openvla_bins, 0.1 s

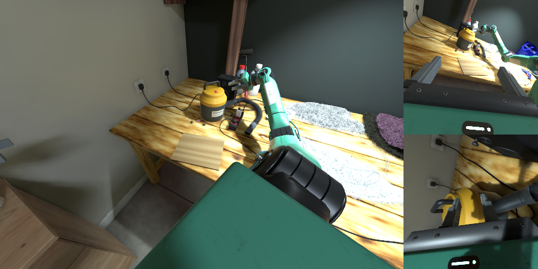R 197 -314 878, -75 2 66, 61 39 69, 38. L -464 38 310, 65 -43 62, 75 23 -62, 110. Camera 1348, 0 -72 -70

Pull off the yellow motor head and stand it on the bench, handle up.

126 123 124 120 137 135 89 128 128 128 128 128 128 255
